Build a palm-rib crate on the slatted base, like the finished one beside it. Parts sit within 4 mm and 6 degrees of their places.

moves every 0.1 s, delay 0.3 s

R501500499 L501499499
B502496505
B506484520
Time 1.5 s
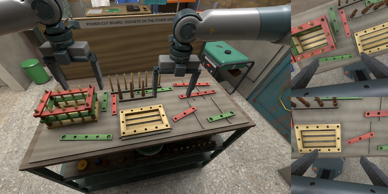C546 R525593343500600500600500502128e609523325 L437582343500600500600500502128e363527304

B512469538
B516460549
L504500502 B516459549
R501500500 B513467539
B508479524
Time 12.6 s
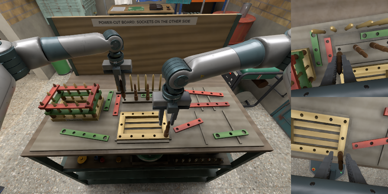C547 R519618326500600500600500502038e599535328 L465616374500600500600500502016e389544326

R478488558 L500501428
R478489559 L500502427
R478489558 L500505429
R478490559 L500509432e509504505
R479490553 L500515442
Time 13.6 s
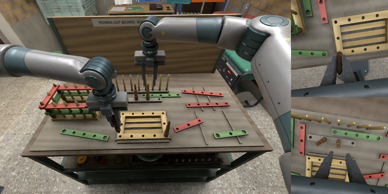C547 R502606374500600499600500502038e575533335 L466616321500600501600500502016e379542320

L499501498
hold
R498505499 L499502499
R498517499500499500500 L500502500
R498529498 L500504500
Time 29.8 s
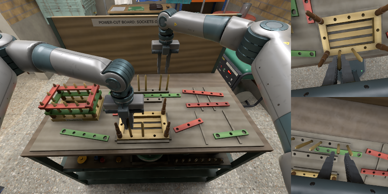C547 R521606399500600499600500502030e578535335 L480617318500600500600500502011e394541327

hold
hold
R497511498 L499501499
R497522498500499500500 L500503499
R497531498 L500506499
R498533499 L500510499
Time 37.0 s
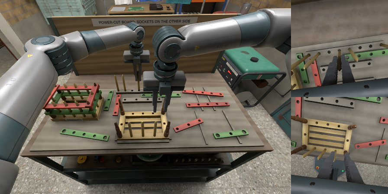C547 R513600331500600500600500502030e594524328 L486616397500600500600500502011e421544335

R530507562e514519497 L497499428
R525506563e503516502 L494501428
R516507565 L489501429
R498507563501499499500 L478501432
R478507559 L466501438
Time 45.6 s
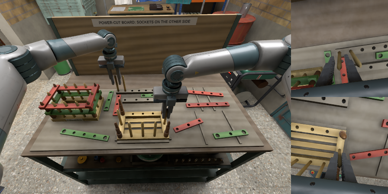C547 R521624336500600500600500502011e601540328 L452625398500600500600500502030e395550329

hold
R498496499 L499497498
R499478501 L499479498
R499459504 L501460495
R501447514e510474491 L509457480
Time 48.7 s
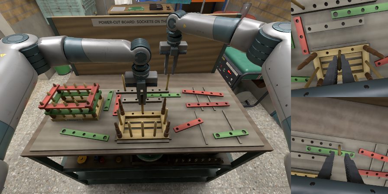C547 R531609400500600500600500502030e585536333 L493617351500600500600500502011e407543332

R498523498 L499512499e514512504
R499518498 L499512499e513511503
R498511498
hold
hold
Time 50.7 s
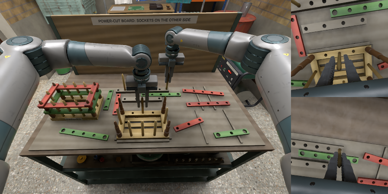C547 R530623400500600500600500502011e585544334 L493622352500600500600500502030e408545333

L497445501
L495437506
R499488498 L487448518
R498468498 L476470535e502490499
R493456488 L466491548e500501500
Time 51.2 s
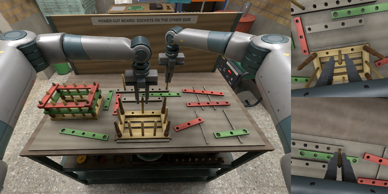C547 R530623400500600500600500502011e585544334 L493612352500600500600500502030e407539332

R484462470 L461504555
R476476453 L460508556
R473487444 L461510557
R471493441 L461510557501499500500
R470498440 L460510557
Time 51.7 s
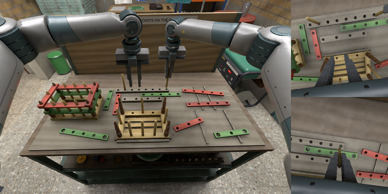C547 R529611396500600500600500502011e587537333 L483599367500600500600500502030e402533330

R469500440e502501499 L465509549e525511509
R469502440e499501500 L473508536e528507510
R470506442e497503502 L484505521e527506508
R472512446 L492502509
R478517459
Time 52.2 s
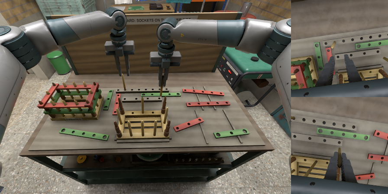C547 R517608372500600501600500502011e590533331 L467603392501600499600500503030e402538330

R487520476
R494517489 L499501499
hold
R499504498
hold
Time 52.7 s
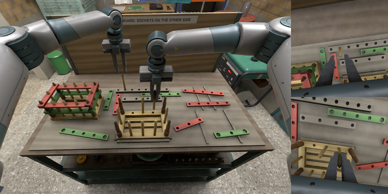C547 R507612352500600500600500502011e587533332 L463604398500600500600500503030e403538331

hold
hold
R498502499 L500512499500501500500
R497503499 L500523499
R497506499 L500532499
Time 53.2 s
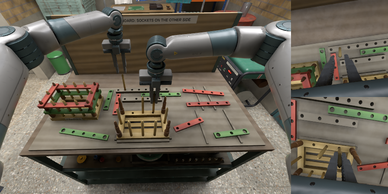C547 R507615352500600500600500502011e587535333 L463604398500600500600500503030e403538331

R498510499 L500533499
R498512498 L499532499
R499512498 L499528498
R499512498 L499524498
R498512499 L499518498
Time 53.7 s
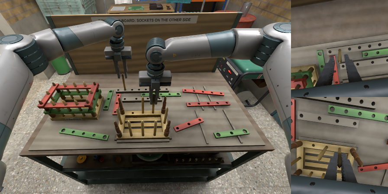C547 R507617352500600500600500502011e586536333 L463613398500600500600500502030e404543331

L499512498
hold
R499501498
hold
hold
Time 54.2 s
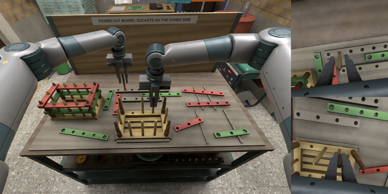C547 R507622352500600500600500502011e586539333 L464622398500600500600500502030e404549332

hold
hold
R498501499500500500519 L499500498500500500470
hold
hold
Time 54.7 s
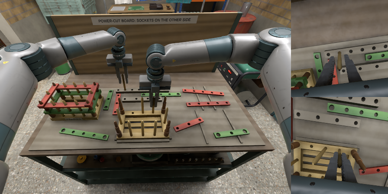C547 R507622352500600500600500502011e586539333 L464623398500600500600500502030e404549332

hold
R499500498
hold
hold
hold
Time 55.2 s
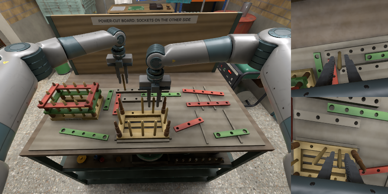C547 R507622352500600500600500502030e586539333 L464623398500600500600500502030e404549332

R498498499500501500500
R498487499500507500500
R499474499500515500500 L498497498
R500465499500521500500 L498480498e520490505
R501463501500522500516 L500462495
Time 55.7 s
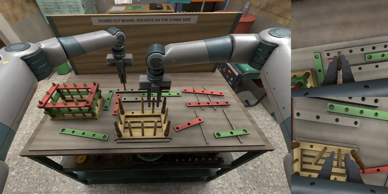C547 R507621352500600500600500501030e586539333 L464623398500600500600500502011e404549332

R504463504500523500500 L505458481
R507466509500523500500e511484493 L511468463
R513473515500523500500 L515482449
R518483520500523499500 L516490444e497495498
R522495524500523499500 L517496441e501496500
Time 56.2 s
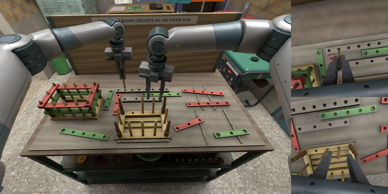C547 R508609353499600500597501474046e588531332 L464613397500600500600500502011e403543331

R523505526500523500500 L518499441
R522513525500522500500 L518501440
R522518524500522500500 L518504441
R520521523501523500500 L517510444
R520522523501523500500 L514515451
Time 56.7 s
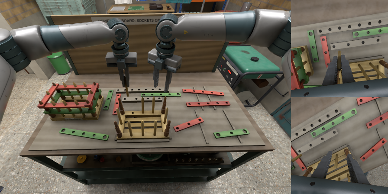C547 R517602363500600500580500440046e592526329 L472607371500600501600500502011e395538328

R520523522501523499500 L509519467
R520524522500523499500 L504519483
R519523522500523500500 L501514494
R519523522501522500500
R519523522501522500500
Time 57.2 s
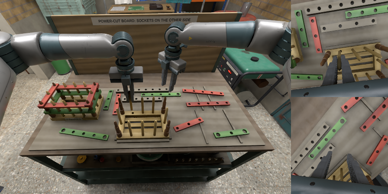C547 R526611374500600500554500416046e596532329 L479612352500600501600500502011e393540328

R520523521501522500500
R520523521500523500500
R519522521501522500500e498519503
R515518516501518500500e497516503
R509512511501512499500 Le512502505
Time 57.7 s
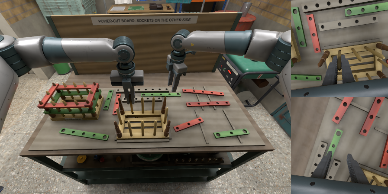C547 R534621383500600500526500404046e598538329 L479615351500600500600500502011e394542328

R505506505
hold
R499500499
hold
hold
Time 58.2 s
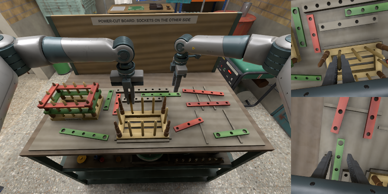C547 R541628390500600500502500400046e598542329 L479615351500600500600500502011e394542328

R498512498 L499502499
R498524498500501501500 L500503499
R498533498 L500507499
R499532498 L500510500
R499527498 L499512499
R499521498 L499513498
R498512498 L499513498
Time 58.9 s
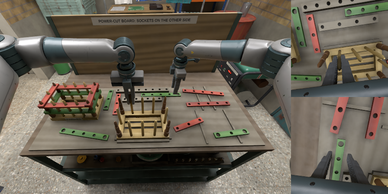C547 R541634390500600500501500400046e598545329 L479616351500600500600500502011e394542328

R498506498 L499513498
L499509499
hold
hold
hold
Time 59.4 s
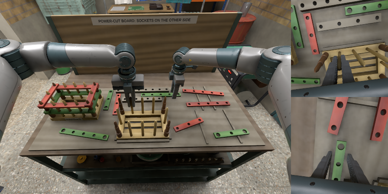C547 R540643390499600500501500400046e597550330 L479621351500600500600500502011e394545328

R499500499500500500460 L499502499500500499519
R499500499500500500460
R499500499500500500470
L499500498
L499497498500501500500
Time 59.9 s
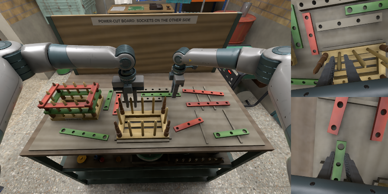C547 R540643390499600500501500400027e597550330 L479622351500600500600500502030e394546328

L499483498500508500500
R498496497 L499467499500515500516e513482504
R496479494 L497454498501521500500e510475502
R492460490 L492451496501523500500e507474500
R485450480 L483455490500523500500
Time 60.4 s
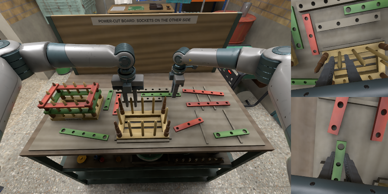C547 R541643390499600500501500400027e597550330 L479619351500600500600500497030e394545328

R478451469 L474462486500523500500
R472455462 L464475482500523500500
R469459459e499479498 L458485480500524500500
R468461458 L454494478499524500500
R468462457 L453498477499523501500
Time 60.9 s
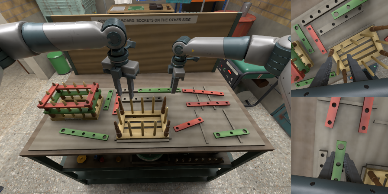C547 R536628385499600501501501400027e599541328 L475601349500600500594500467046e389534325

R468463456 L453500476500523501500
R468464455 L454501477500523501500
R467468455 L454501477500523500500
R468475457500499500500 L453501477499523500500e472506476
R477491470 L452501477500523500500
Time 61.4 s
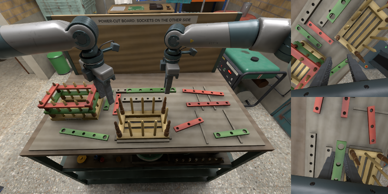C547 R523609365499600501501501400027e598530327 L454597339500600501574500433046e371535314

R488504484 L453502477500524500500
R496509494 L455506477500524500500
L457513478499524501500
L462524481500523501500
L469534485500523501500
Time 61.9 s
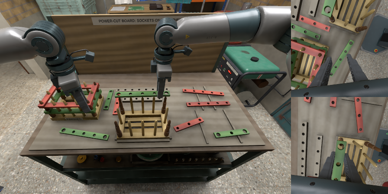C547 R513602352500600501502501400027e593523328 L435597330501600501546500411046e354538298

L480543489500523500500
L489548494500524500500
L495550497500524500500e505521510
Re505504499 L498549498500523500500
L499539499500518500500
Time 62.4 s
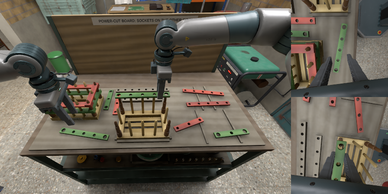C547 R513603352499600501502501400027e593524329 L421610324500600500513500401046e342546283

L499527499500512500500
L499515499
hold
hold
hold
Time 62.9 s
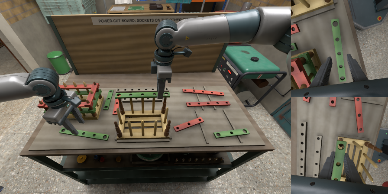C547 R513603352499600501502501400027e593523328 L421627323500600499485499401046e342553283

R497503499 L498513499501500500500
R497506499 L498525499
R497511499 L498533499
R498515499 L499533499
R498517499 L499527499
R499518499 L499521499
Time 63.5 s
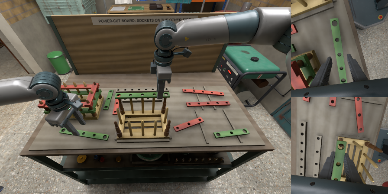C547 R513604352499600501502501400027e592524329 L421631323500600500484500401046e342556283

R498518498 L498513499
R498517498 L498507499
R498512498
hold
hold
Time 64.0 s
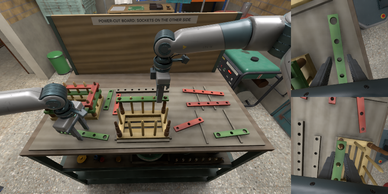C547 R513611352499600501502501400027e592528330 L421642323500600500484500401046e343561283

hold
hold
R499500499
hold
R499501499499501500500
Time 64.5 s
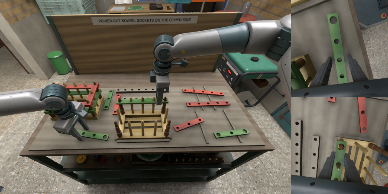C547 R513614352499600501502501400027e592530330 L421642323500600500484500401046e343561283

R499502498
R499504498
R499506499
R498507499
R498507499
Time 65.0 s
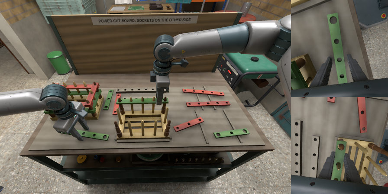C547 R513614352499600500501500400027e592530330 L421642323500600500484500401046e343561283

R499507499
R499507499
R499507499
R499507498
R499507498
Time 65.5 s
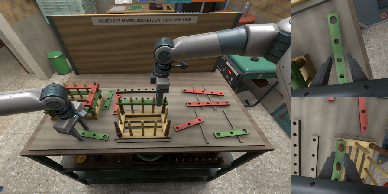C547 R513617352499600500501500400027e592532330 L421642323500600500484500401046e343561283

R499507498
R499508499
R499508499
R499507499
R499507499
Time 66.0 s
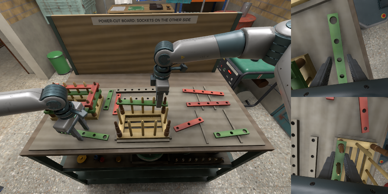C547 R513620352499600500501500400027e592534331 L421642323500600500484500401046e343561283

R499507499
R499508498
R499507498
R498507498
R498507499
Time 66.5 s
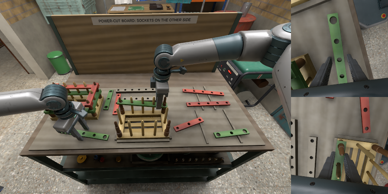C547 R513623352499600500501500400027e592536331 L421642323500600500484500401046e343561283

R498507499
R498507499
R498506499
R498506498
hold
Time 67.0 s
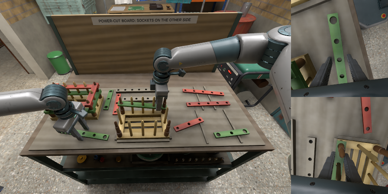C547 R513626352499600500501500400027e591537332 L421642323500600500484500401046e343561283

hold
hold
hold
R500500499500500500500
hold
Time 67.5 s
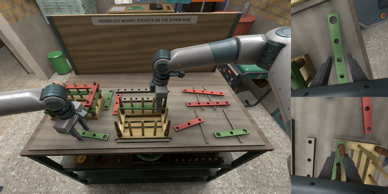C547 R513627352500600500501500400027e591538332 L421642323500600500484500401046e343561283

hold
hold
R498500498
R498500498500500500519 L499501499501501500460
L499501499501501500460
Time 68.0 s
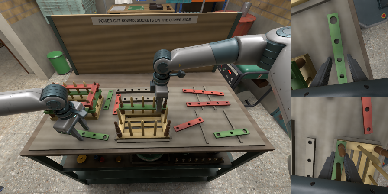C547 R513627352500600500501500400027e591538332 L421642323500600500484500401046e343561283

L499501499500500500461
hold
R498496499 L499496499
R498476499500499500500 L499476499500499500500
R499454498 L499453499500498500500
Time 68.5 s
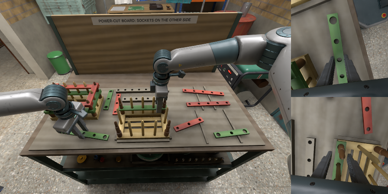C547 R513627352500600500501500400046e591538332 L421642323500600501483501401028e343561283

R504439496501499499500 L500438499500497500500
R512438493500499498500 L503433498500497500500
R526446489500498498500e529474482 L511435497500497500500e516469523
R539458485e541482476 L520438498500496500500
R551478481500499499500e553494471 L533445497
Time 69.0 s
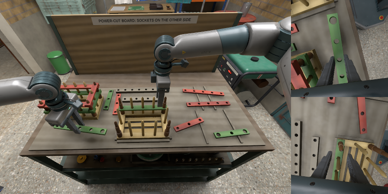C547 R514612352500600500503500400046e593531330 L421626323500600501486501401028e342556283

R558496479500499498500 L545454496499497500500
R560511478 L555467495500497500500
R560520479499499498500 L561479495500496500500
R558524479499498498500 L565489495500496499500
R558526478e552525461 L566496495499497499500e570488558
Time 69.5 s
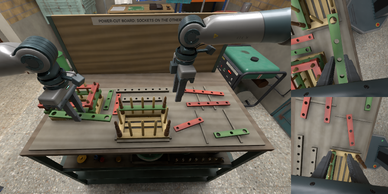C547 R534599346502600501505501400046e609522320 L434601323500600501491501400028e348542292

R558526478500499498500 L567499494500497499500
R558526478500499498500 L567501494500497499500
R558525478500499498500 L568502494500497499500
R558525478500498498500 L567503495500497499500
R557525479e538524447 L565506495500497499500
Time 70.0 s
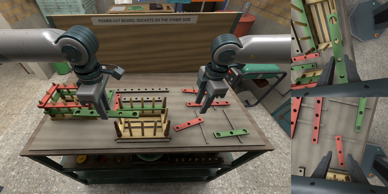C547 R560610337504600500507500400046e631530304 L462597321499600501496500400028e372534315

R557526478500499498500 L558510495501497499500
R557526479500499498500 L539515496501497499500
R554524479500499498500 L518517497
R542518484 L504512498500499499500
R527512489
